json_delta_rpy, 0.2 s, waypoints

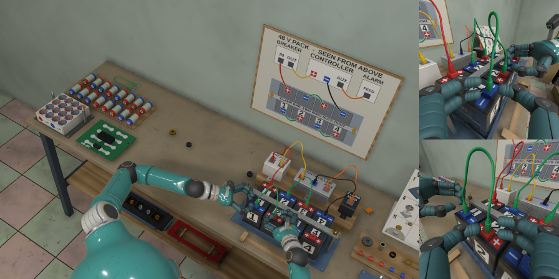R 611 -93 162, 52 81 -29, 85 -51 9, 24, tips 0 -21 130, 12 20 130, -12 20 131. L 585 4 161, 69 -69 -22, -71 -71 0, 24, tips 0 21 130, 12 -20 131, -12 -21 131. Base. Camera -288 -599 1603, 49 48 -73, 74 -67 5

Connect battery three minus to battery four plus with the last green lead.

{"right": {"position": {"x": -9.5, "y": -13.9, "z": 15.7}, "rotation": {"roll": 0.0, "pitch": 0.0, "yaw": 0.1}, "thumb": {"thumb_x": 0.0, "thumb_y": 0.1, "thumb_z": 0.0}, "index": {"index_x": 0.0, "index_y": -0.3, "index_z": -0.1}, "middle": {"middle_x": 0.0, "middle_y": -0.1, "middle_z": 0.1}}, "left": {"position": {"x": -11.4, "y": 12.4, "z": 15.4}, "thumb": {"thumb_x": 0.0, "thumb_y": -0.1, "thumb_z": 0.0}, "index": {"index_x": 0.0, "index_y": 0.1, "index_z": 0.1}, "middle": {"middle_x": 0.0, "middle_y": -0.6, "middle_z": 0.2}}}
